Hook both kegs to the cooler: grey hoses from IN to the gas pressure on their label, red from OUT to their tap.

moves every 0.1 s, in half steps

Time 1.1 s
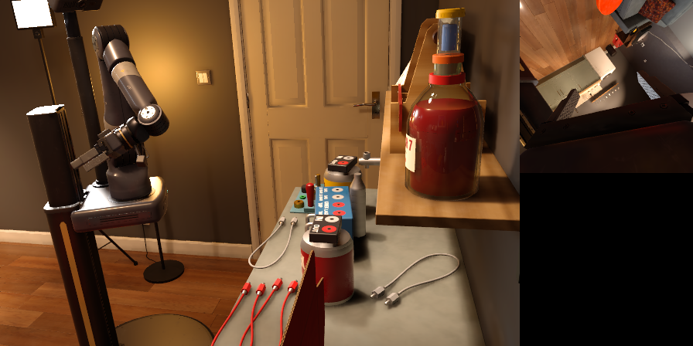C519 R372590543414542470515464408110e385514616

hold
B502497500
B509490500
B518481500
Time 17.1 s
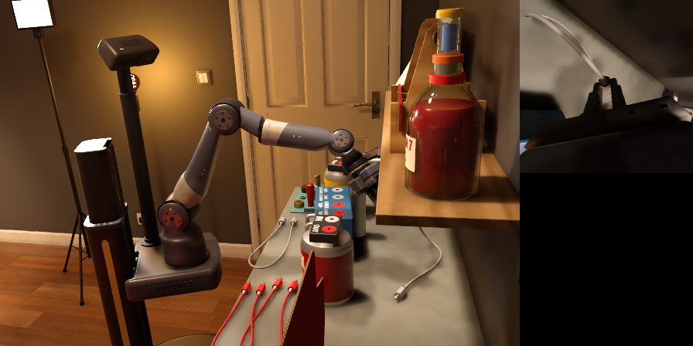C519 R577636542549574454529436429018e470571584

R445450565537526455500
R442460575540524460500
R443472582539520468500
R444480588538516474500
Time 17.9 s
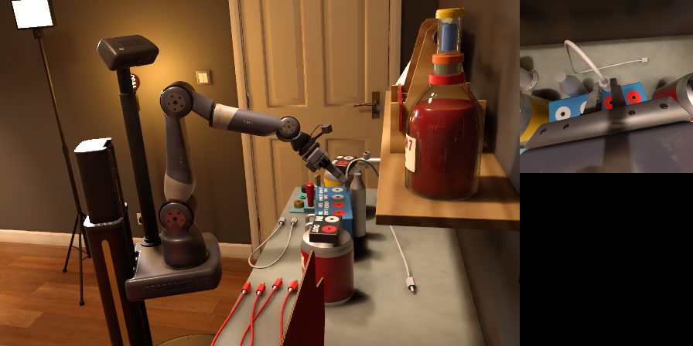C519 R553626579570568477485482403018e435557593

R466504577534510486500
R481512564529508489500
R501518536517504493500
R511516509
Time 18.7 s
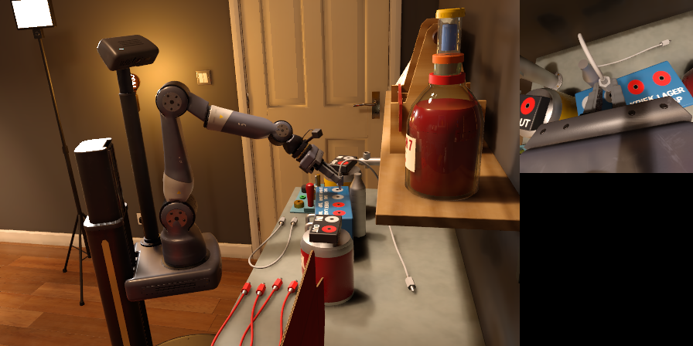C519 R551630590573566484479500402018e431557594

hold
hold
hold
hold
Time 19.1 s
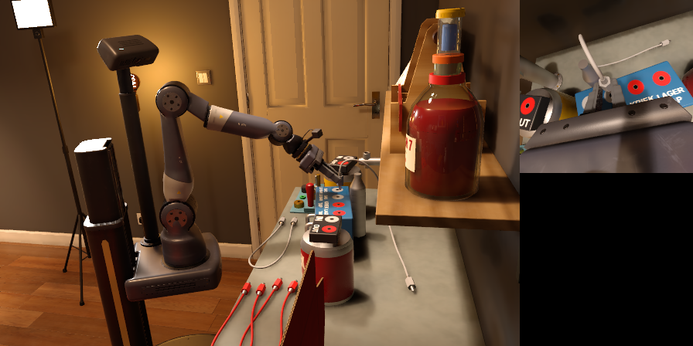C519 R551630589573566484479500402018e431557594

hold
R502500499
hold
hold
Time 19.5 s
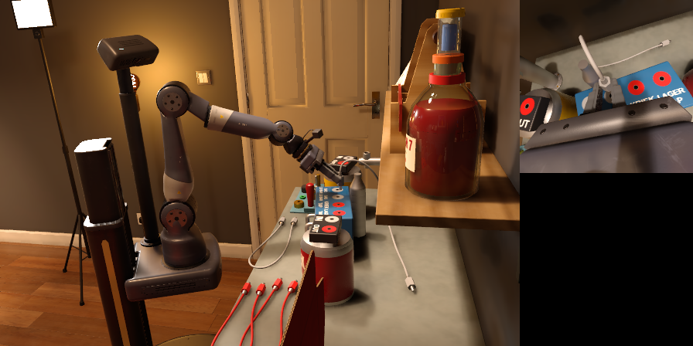C519 R552630589573566484479500402018e431557594

hold
R492512503
R486526505
R491526504
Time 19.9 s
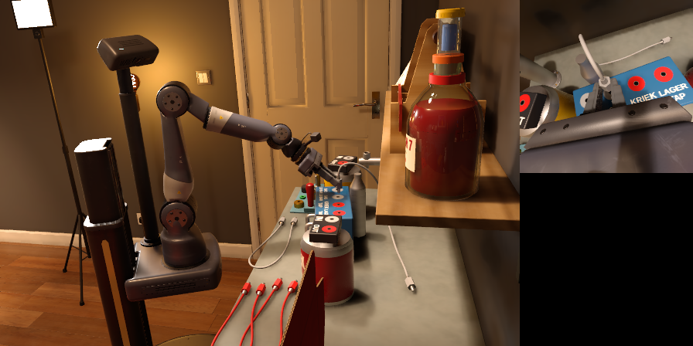C519 R550634590573566484479500402018e431557594

R497522500
R499520498
R499518498
R500518500
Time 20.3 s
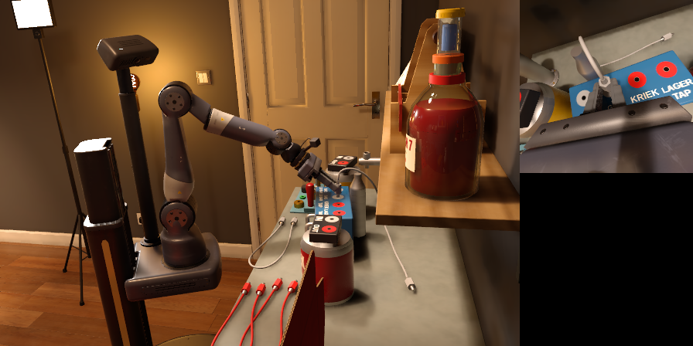C519 R549637590574566484479500402018e433557594

R502524499
R502520499501500502500
hold
R502510499
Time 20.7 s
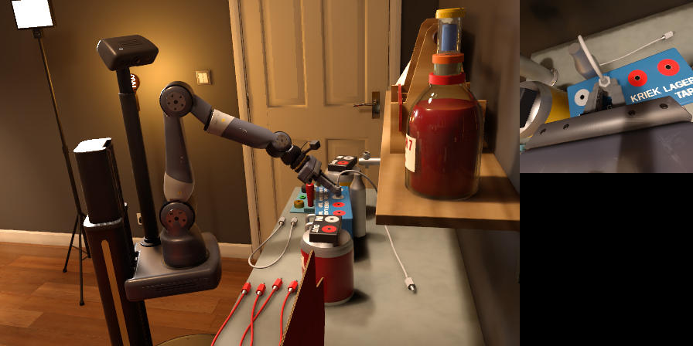C519 R549639590574565484479500402018e434557594

hold
hold
R502518499
R502526499
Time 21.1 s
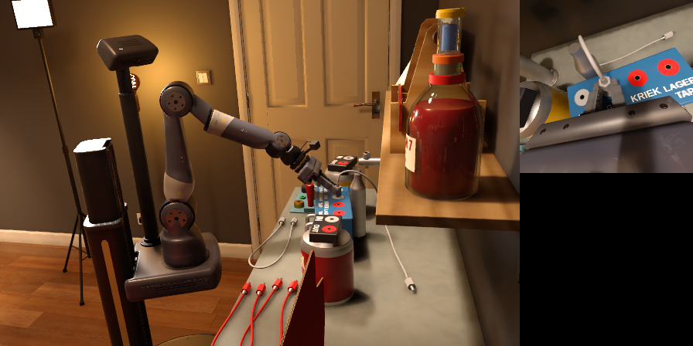C519 R549639590574565484479500402018e434557594

R503534498
R504540499
R504546499
R504546499
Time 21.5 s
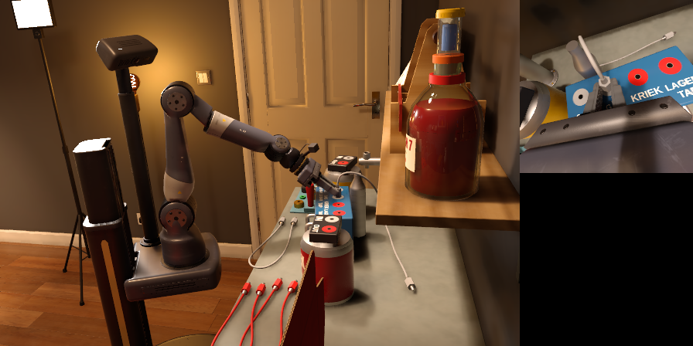C519 R549641590576563484479501402018e435557594

hold
R504542499
hold
hold
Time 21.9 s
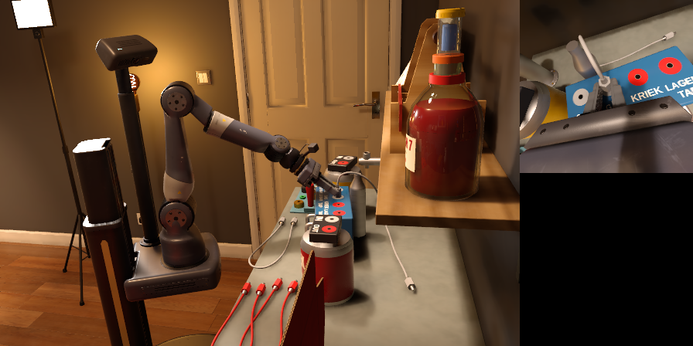C519 R549641590576563484479501402018e435557594

R504528499
R504516499
R504506499
R503500500
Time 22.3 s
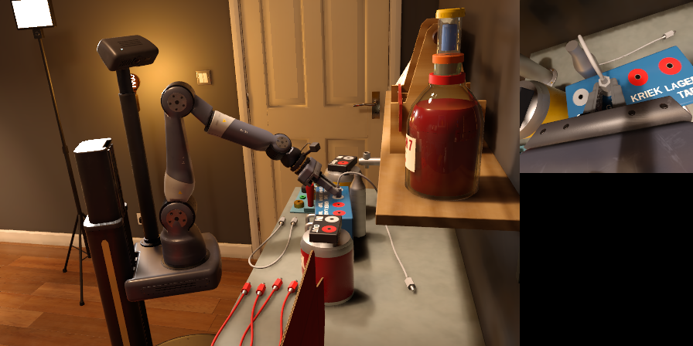C519 R550640590574565484479500402018e435558594

R503498500
hold
hold
R500500500500500500500
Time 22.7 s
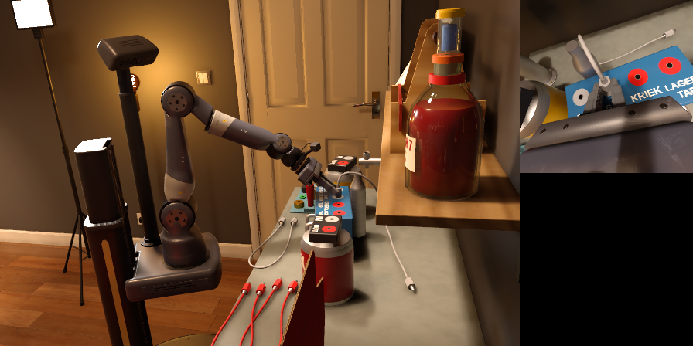C519 R550640590574566484479500402018e435557594

hold
hold
hold
R500500500500500500515
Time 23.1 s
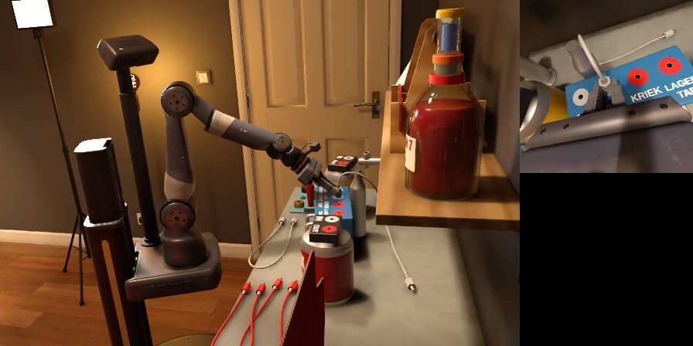C519 R550640590574566484479500402019e435557594

hold
hold
R499500498
hold
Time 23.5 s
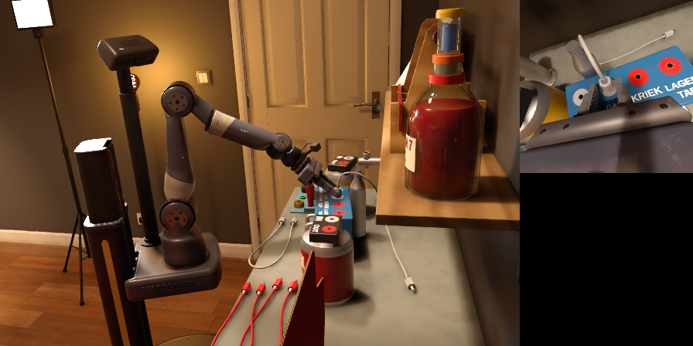C519 R550640590574566484479500402033e435557594

R493492500
R487482502501500502500
R471468501
R455458495501500504500
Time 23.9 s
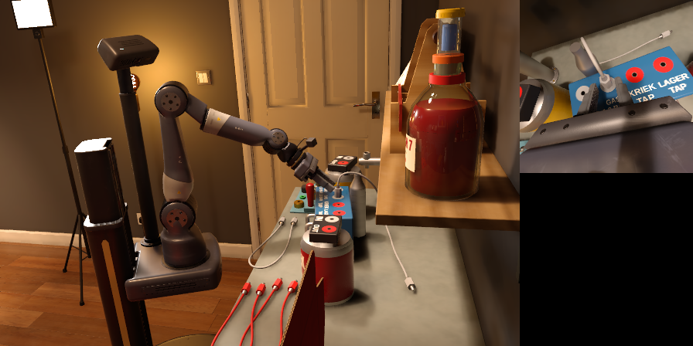C519 R545636590573566484479500402033e430557594

R453464472502502510500
R463480443504502519500
R468490423501500526500
R464492413499494530500
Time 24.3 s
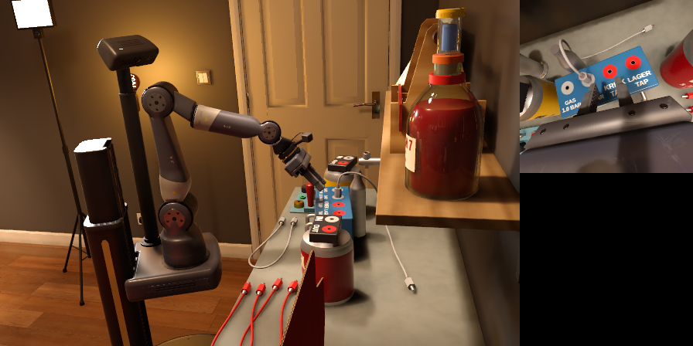C519 R537631578562577485479498402033e421556593

R460494408495486535500
R459496407494480536500
R465500412498478536500
R472502422507480531500
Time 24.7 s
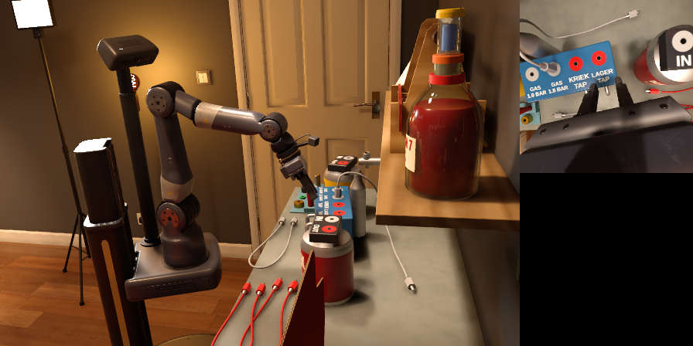C519 R529630559542590493495495400033e426557592

R483504441512486524500
R491504462508490514500
R496504483505494507500
hold
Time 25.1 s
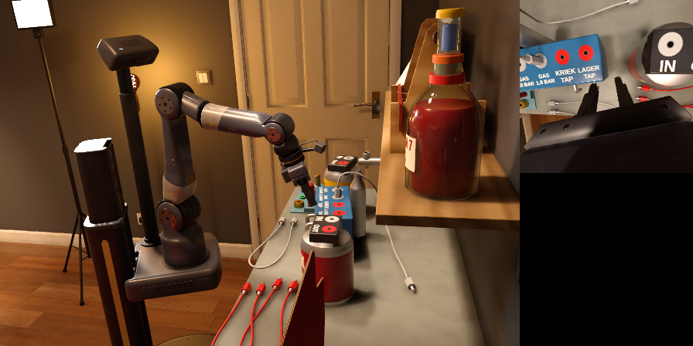C519 R527631552534594502502501400033e433557588

hold
hold
hold
hold
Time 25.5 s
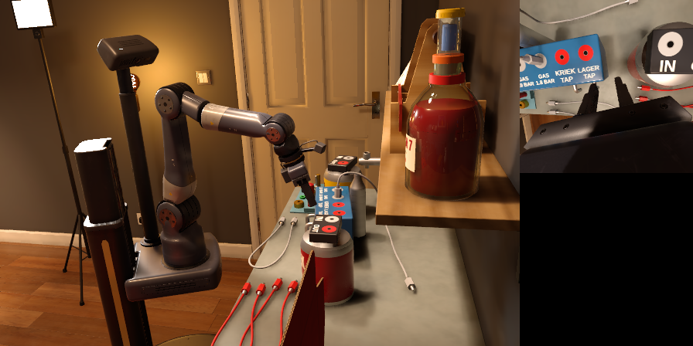C519 R527631552534594501502501400033e433557588

hold
hold
R510498493494498499507
R525498487490492497500
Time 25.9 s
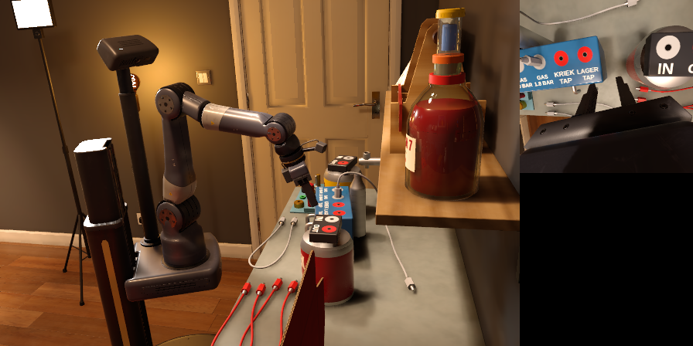C519 R529631551535594499503498400040e433557588

R547500480484482494500
R566500469474476491500
R585502460464468491500
R595506458459462494500
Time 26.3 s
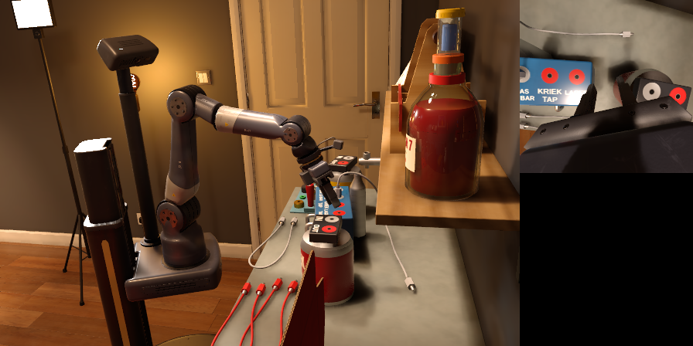C519 R544631544541590487523476406040e442559584

R598514458454460498500
R597520461452460502500
R597528464450458508500
R595538465449456514500
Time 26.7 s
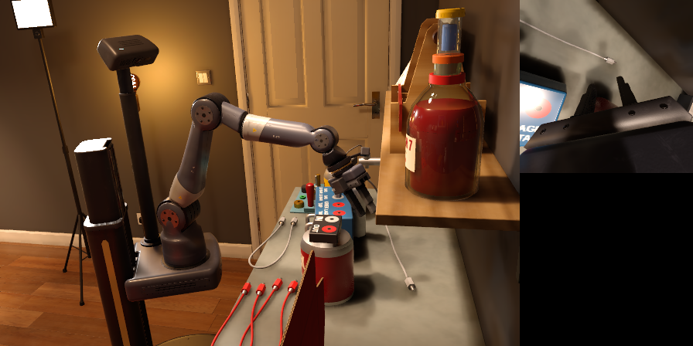C519 R566637536544585470551449431040e459566580

R590546471449456518500
R583550476448458524500
R576554479450458530500
R566556483452460536500
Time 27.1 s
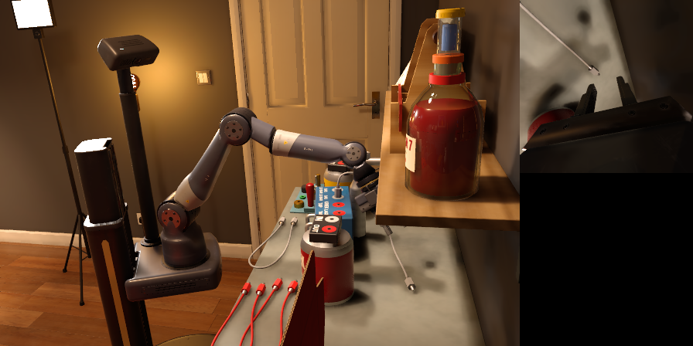C519 R583648530540579454579444473040e478578578

R553554485454464539500
R538550491459466543500
R509544499468470549500
R483538504475474554500
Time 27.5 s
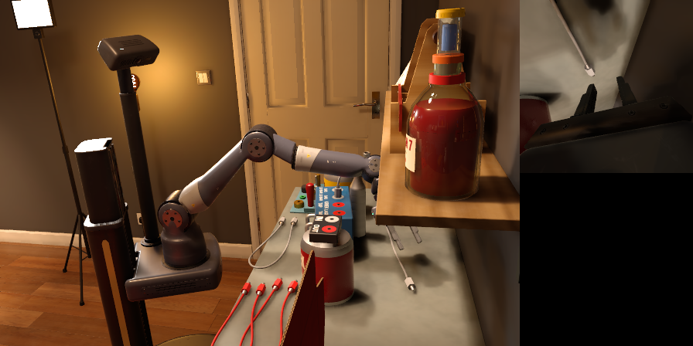C519 R589659529526576441596473508040e492591579

R468538500482480551500
R465540495488486542500
R476534487494494526500
R491524487497498510500
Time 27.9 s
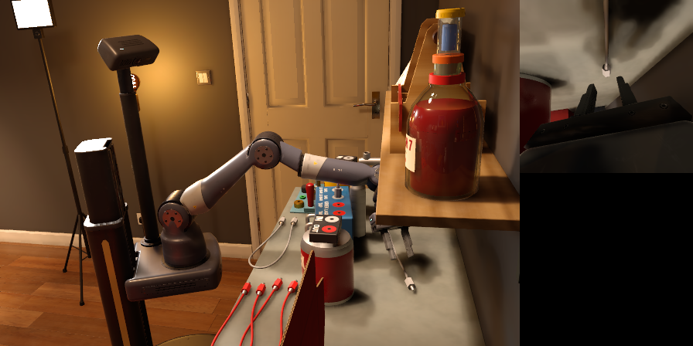C519 R584667528511576436598501518040e497598579

R498510490
hold
hold
R498500501
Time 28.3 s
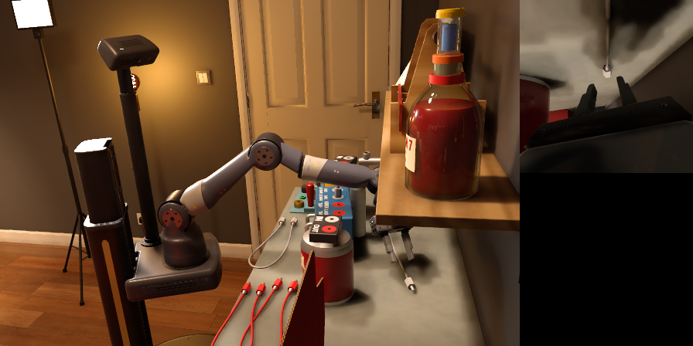C519 R584668527511576436598501518040e497598579

hold
hold
hold
R501506494
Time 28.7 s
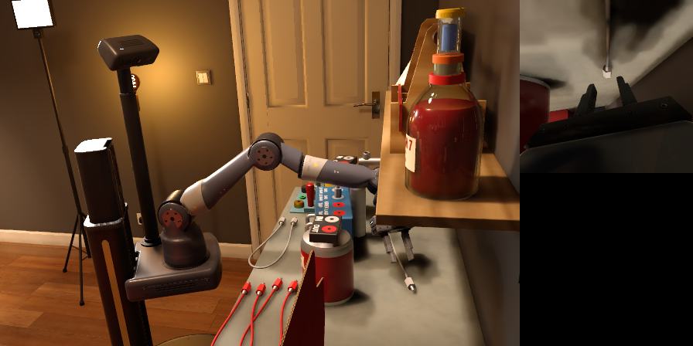C519 R584668527511576436598500518040e497598579

R504516488
R507528478
R507534471
R505536469
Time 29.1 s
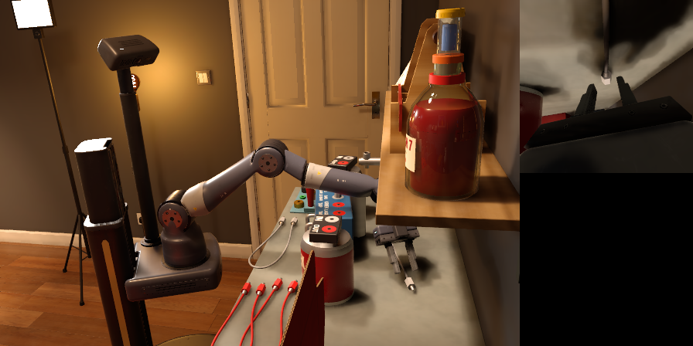C519 R586675522511576436598501518040e500603576

R505530472500500500500
R503524481
R501516487
R498506494
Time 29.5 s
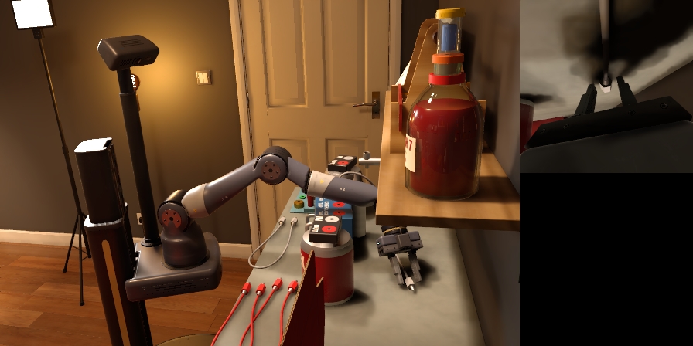C519 R586680518511576436598501518040e502608574

hold
hold
hold
hold
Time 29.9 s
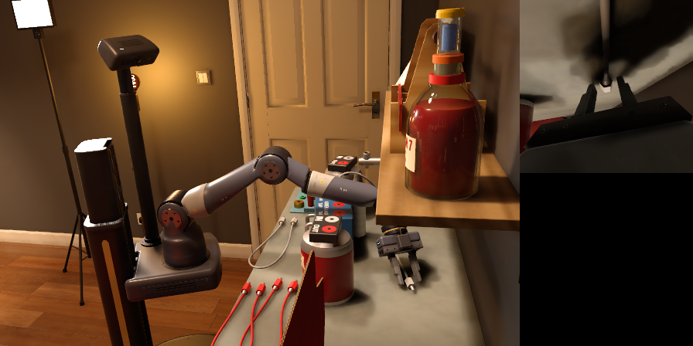C519 R586680518511576436598501518040e502608574

hold
hold
R498498501500500500460
hold
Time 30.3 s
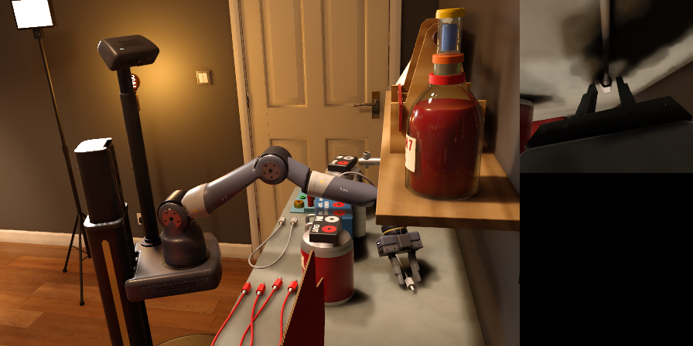C519 R586680518511576436598501518033e502608574

hold
hold
hold
hold
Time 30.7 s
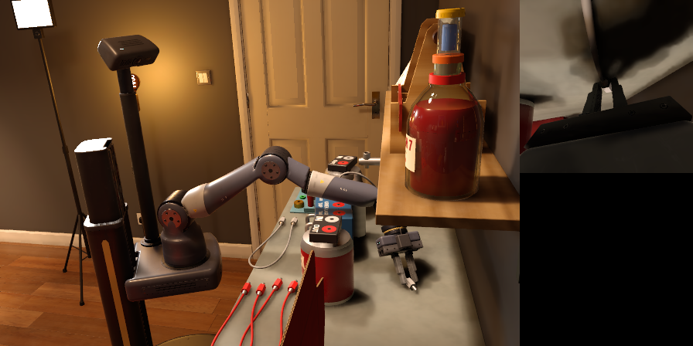C519 R586680518511576436598501518020e502608574

hold
hold
R497488502
R497474507
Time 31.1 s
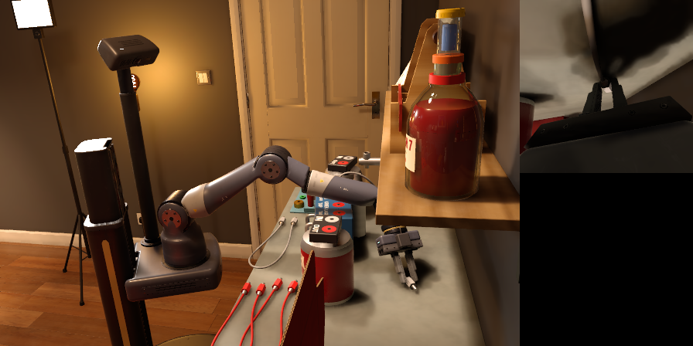C519 R586678518511576436598501518020e501607574

R500450514503500493500
R504434524505500487500
R512422538512498472500
R516422547516498457500
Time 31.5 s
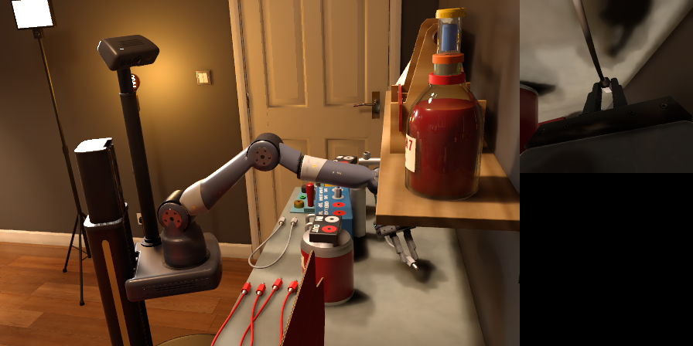C519 R588664525524577441597484518020e496598576

R506422537522508448500
R492426520528518446500
R476430500532526448500
R463434489534530451500
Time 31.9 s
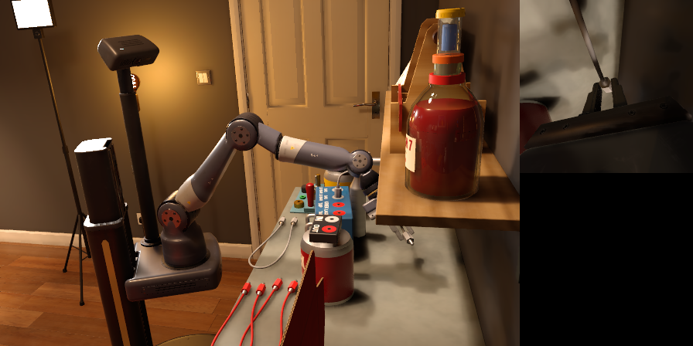C519 R586649528546575452584446496020e483581577

R455436478537534455500
R451438471539538458500
R447440466540538460500
R444442466541538461500
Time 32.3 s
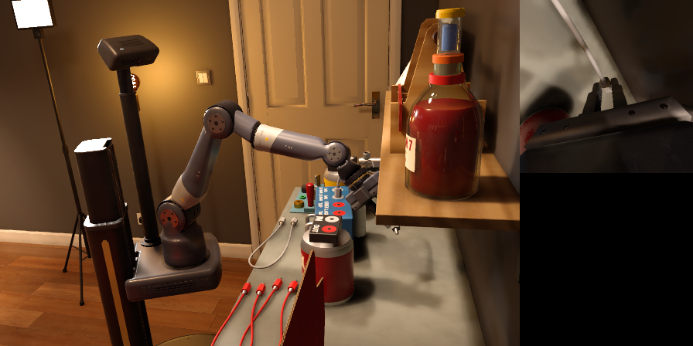C519 R575636521557571459557430457020e468571576

R443442467544538462500
R441444468547538462500
R437446473548538467500
R432448479549538468500
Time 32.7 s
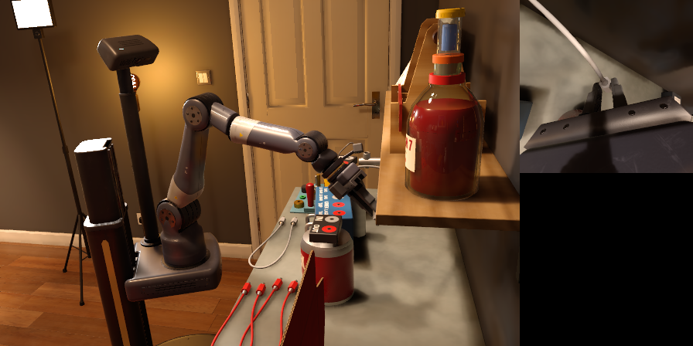C519 R562624515564568466520442421020e454564575

R429452489551536469500
R422456501553536470500
R416464520553532478500
R415474535549528483500
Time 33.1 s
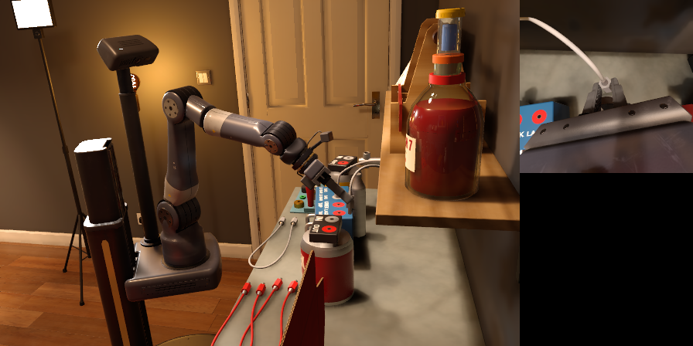C519 R545615517570567475488476404020e440559580

R427490539546524485500
R448504537539520490500
R479514522524512496500
R503514505509504499500
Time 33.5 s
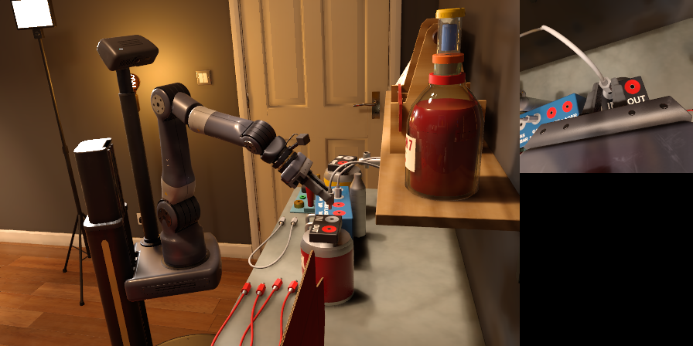C519 R536616523571567481475500403020e430557586

R510512498
hold
hold
hold
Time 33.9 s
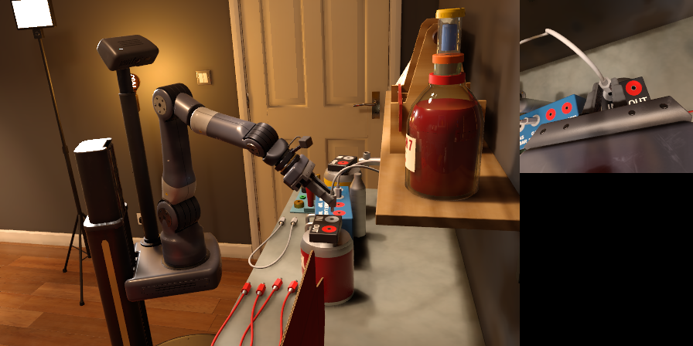C519 R537617523571567482475500403020e432557585

hold
hold
hold
hold
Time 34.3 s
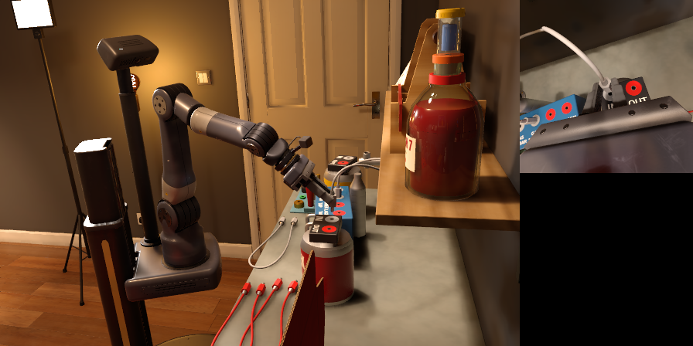C519 R537617522572567482475500403020e432557585

hold
R500500500
hold
hold
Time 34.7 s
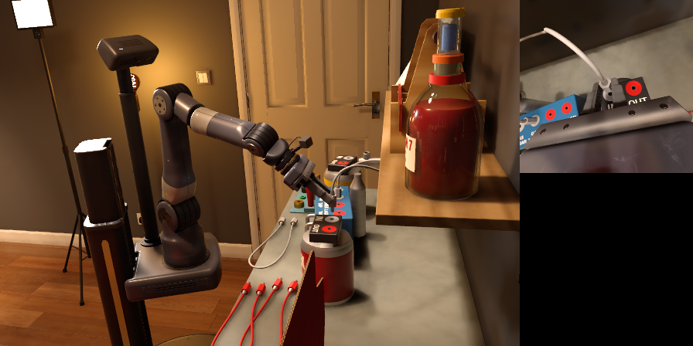C519 R537617522572567482475500403020e432557585

hold
hold
R500500500
R500510503501500502500
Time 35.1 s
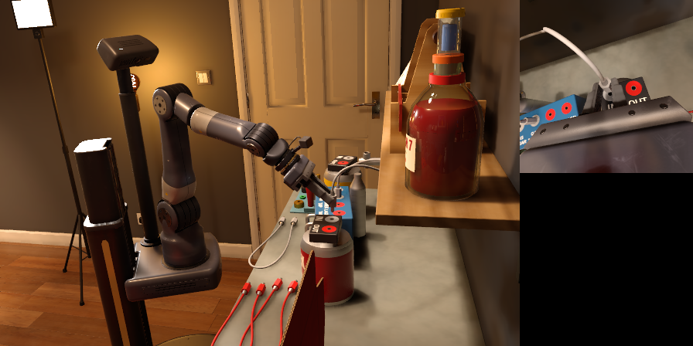C519 R537617522571568482475500403020e432557585

R499522506
R499524506
R500522503
R500518500
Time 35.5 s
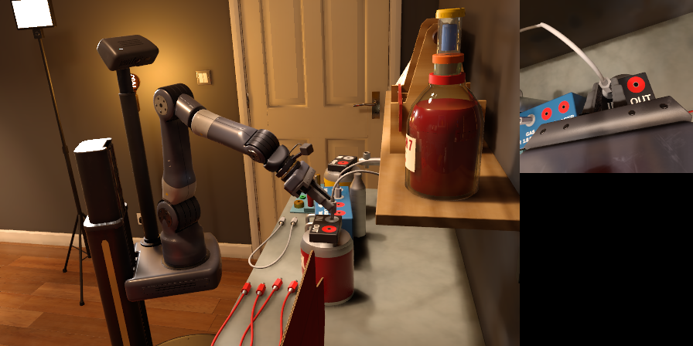C519 R537622523571568482475500403020e433557585

R500516500
R500520500
R500524500
R500520500
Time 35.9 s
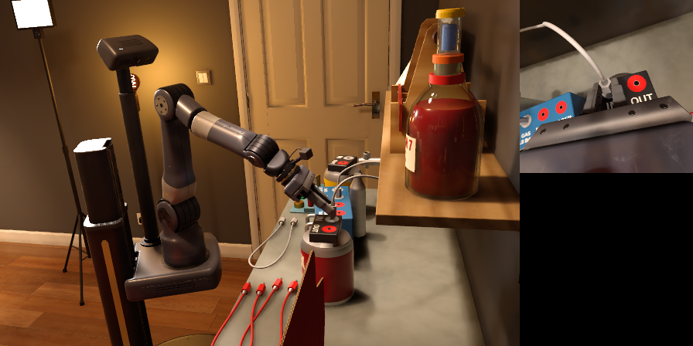C519 R537625523572567481475500403020e433558584

R500516500501500504500
R500516500
hold
hold
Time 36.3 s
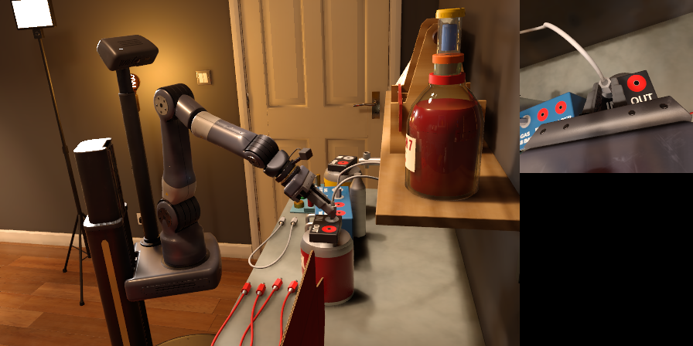C519 R537625523572567481475499403020e433558584

R500524500
R500530500
R502538499
R502540499
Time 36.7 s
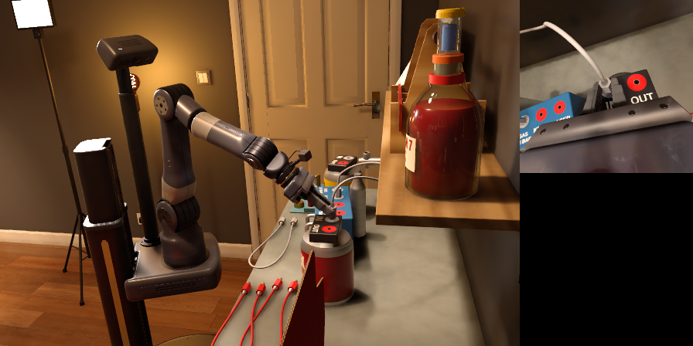C519 R537626523573566481475499403020e433558584

R502546499
R502548499
R504542499
hold
